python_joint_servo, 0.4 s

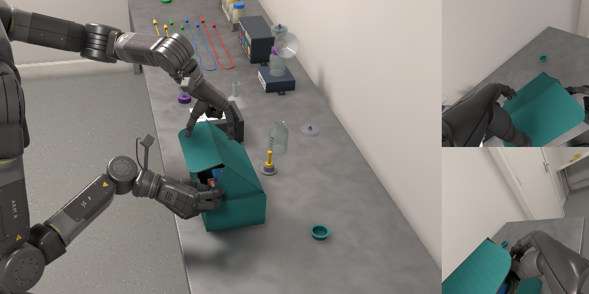R joints -9 13 -25 114 -57 -65 145, 444 -226 110, 92 13 -37, 14 -99 0, 0, tips 16 40 124, 24 54 125, 6 53 122, -10 43 56, -22 42 51. L joints 66 1 -69 83 39 -90 58, 481 -106 196, -14 1 -99, -96 23 14, 89, tips 15 5 125, 24 -99 126, 6 -98 126, -10 -40 66, -21 -39 59. Torso joints 372. Base. Camera -12 -1252 1009, 34 75 -57, 91 -41 0
right.servo_j([-0.154, 0.222, -0.435, 1.997, -1.000, -1.137, 2.539])
right.gripper.move(0.000)
right.move_thumb(0.016, 0.040, 0.124)
right.move_index(0.024, 0.054, 0.125)
right.move_middle(0.006, 0.053, 0.122)
right.move_ring(-0.010, 0.043, 0.056)
right.move_little(-0.022, 0.042, 0.051)
left.servo_j([1.161, 0.016, -1.200, 1.456, 0.677, -1.570, 1.005])
left.gripper.move(0.089)
left.move_thumb(0.015, 0.005, 0.125)
left.move_index(0.024, -0.099, 0.126)
left.move_middle(0.006, -0.098, 0.126)
left.move_ring(-0.010, -0.040, 0.066)
left.move_little(-0.021, -0.039, 0.059)
torso.move(0.372)
base.move(0.000, 0.000, 0.000)

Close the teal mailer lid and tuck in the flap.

right.servo_j([-0.152, 0.224, -0.434, 1.993, -0.996, -1.134, 2.538])
right.move_thumb(0.018, 0.055, 0.118)
right.move_index(0.021, 0.043, 0.121)
right.move_middle(0.006, 0.052, 0.122)
right.move_ring(-0.010, 0.042, 0.056)
right.move_little(-0.021, 0.042, 0.051)
left.servo_j([1.167, -0.010, -1.211, 1.418, 0.680, -1.566, 0.980])
left.move_thumb(0.015, 0.006, 0.125)
left.move_index(0.024, -0.098, 0.126)
left.move_middle(0.006, -0.099, 0.126)
